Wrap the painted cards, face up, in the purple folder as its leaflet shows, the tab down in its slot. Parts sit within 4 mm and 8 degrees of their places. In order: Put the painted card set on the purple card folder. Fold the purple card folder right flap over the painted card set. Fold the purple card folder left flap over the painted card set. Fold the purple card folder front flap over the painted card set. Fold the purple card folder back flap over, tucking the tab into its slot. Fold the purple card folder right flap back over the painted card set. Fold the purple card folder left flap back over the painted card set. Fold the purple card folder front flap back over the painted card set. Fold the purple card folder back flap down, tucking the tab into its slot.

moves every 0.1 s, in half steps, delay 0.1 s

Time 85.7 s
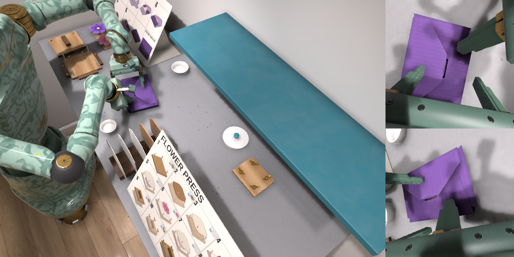C556 R446709423530585543531534411000e422666327 L444708437511594467406499465097e401656517

L499506498
hold
hold
R504508502 L503506500
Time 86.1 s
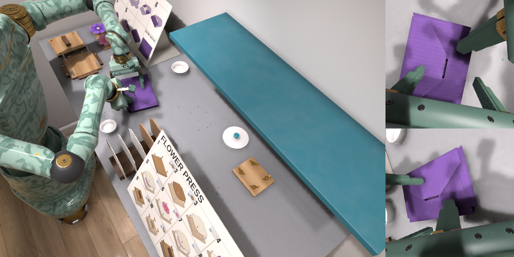C556 R446709423530585543531534411000e422666327 L444708437512594468406500465097e401656517

R507508502 L504504502
R511506504 L507504502
R511502504 L508500504
R507488502 L504484505
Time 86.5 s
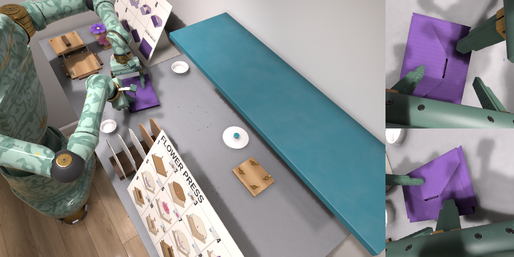C556 R447709423530585543531534411000e423666328 L445708438512594468406499465097e401656517

R509476495498500501500 L501470514501500502492
R526478482489496506500 L497476545504500502500
R547490466480492510500 L493492576506500501494
R555498463477492513500 L493504589507500502500
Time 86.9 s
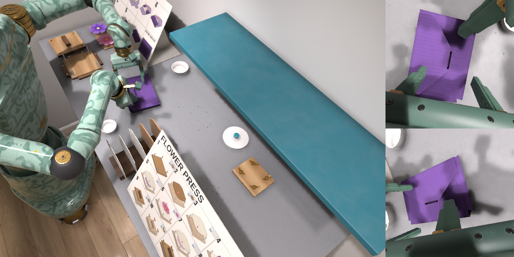C556 R452706420526588539531530410000e423662328 L445704445511595469406499465083e398654520

R555500463478492514500 L494504583507500502500
R542500470483494511500 L495502565506500501500
R527502479488496507500 L496502544
R514500489 L498502524503500500500
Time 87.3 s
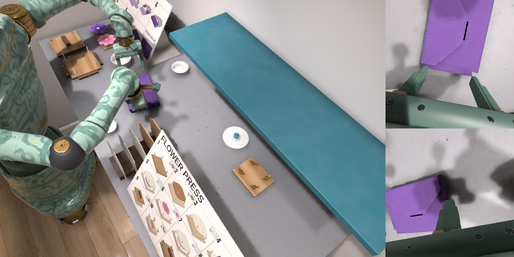C556 R463706413515595527534520408000e425655332 L444705461510596473406500465083e389652528

L499500508503500500497
hold
hold
L499500498
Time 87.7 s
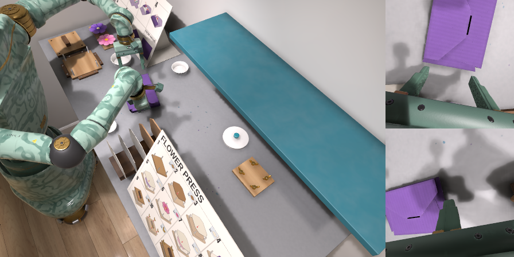C556 R464706412515596525534519408000e425654333 L444705463510596474406500465080e387652529

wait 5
R497500500
hold
hold
R501508502496498501500 L501508502497498500475
R505518504493496501500 L504518505493494498460
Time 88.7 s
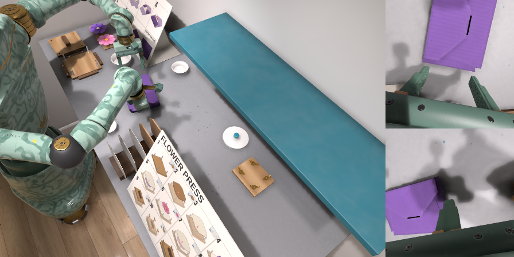C556 R464706413515596525534519408000e425654333 L444705463510596474406500465080e387652528

R504524505494496499500 L504524505493496498461
R500524503 L502524499495498496483
R497520502 L502520496495500496500
R496514505 L501516494496500498500
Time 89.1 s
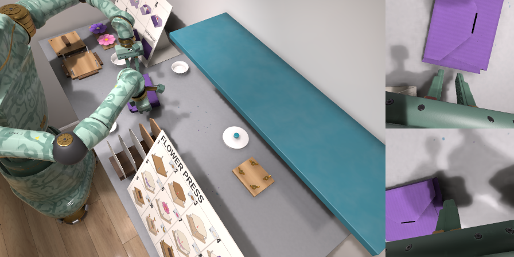C556 R465711413514597522536516408000e425656336 L445710464512595470407500462024e385655529

R496508508 L501508492
R495502509 L503502488499500498500
R493500511 L505500486
R493500513 L505498486
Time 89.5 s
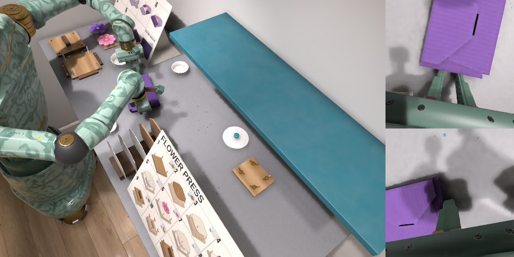C556 R464713415514597522536516408000e425657337 L445712462513594468407500462024e386656529

R494500512 L506498488
R494498512 L504498489
R496498508 L502498493
R496498505 L501498494
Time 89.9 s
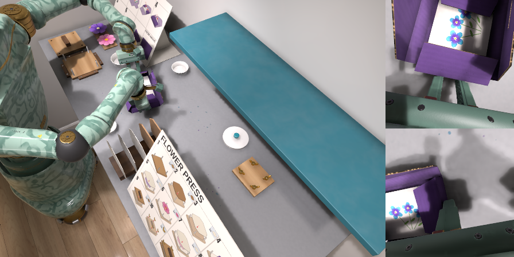C556 R463713417514597522536515408000e425657339 L446713460513594468407500462024e388657528

hold
hold
L499500498507500502500
L499504498515500506500
